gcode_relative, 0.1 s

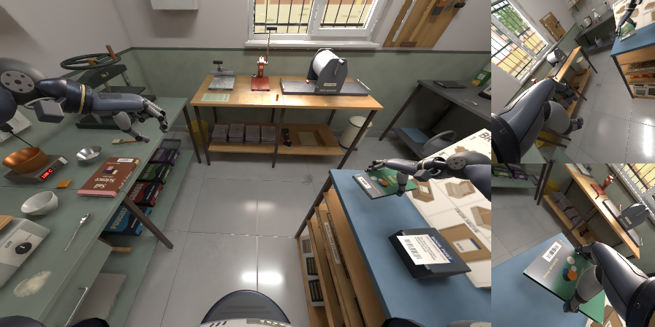R 514 -519 91, 1 0 -100, 95 30 0, 96, tips 1 -13 119, 22 113 121, 3 108 123, -13 105 120, -31 110 98. L 504 251 325, 16 -20 -97, -62 74 -26, 36, tips 15 -21 124, 24 -72 126, 6 -72 125, -10 -40 66, -21 -39 60. Base. Head 0 46. Camera 131 0 589, 70 0 -72, 0 -100 0

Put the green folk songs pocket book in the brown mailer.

T1 G91 G1 X-6.8 Y14.2 Z16.6 A0.0 B0.2 C2.1 S93.4
T2 G91 G1 X0.0 Y0.0 Z0.0 A0.0 B0.0 C0.0 S36.4
